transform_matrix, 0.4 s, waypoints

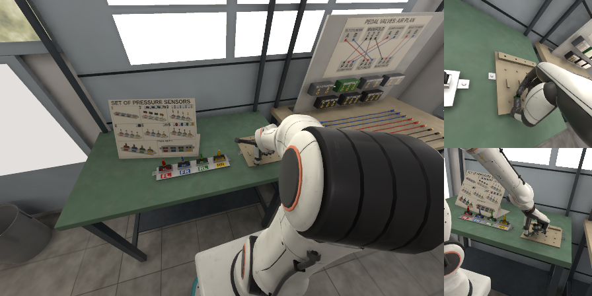R 494 -209 874, 0 1 -100, 81 -58 0, 0, tips 25 51 154, 26 80 157, 9 62 93, -14 58 83, -30 58 75. Base. Camera 19 131 1492, 68 -21 -70, -30 -95 0
matrix: 0.581 0.814 0.004 0.494 0.814 -0.581 0.006 -0.209 0.007 -0.001 -1.000 0.874; gripper: 0.000; thumb: 0.025 0.051 0.154; index: 0.026 0.080 0.157; middle: 0.009 0.062 0.093; ring: -0.014 0.058 0.083; little: -0.030 0.058 0.075
base: 0.000 0.000 0.000

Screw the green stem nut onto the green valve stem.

matrix: 0.551 0.834 0.005 0.500 0.834 -0.551 0.005 -0.180 0.007 0.001 -1.000 0.931; thumb: 0.026 0.058 0.151; index: 0.027 0.073 0.153; middle: 0.009 0.063 0.089; ring: -0.014 0.060 0.080; little: -0.030 0.059 0.072
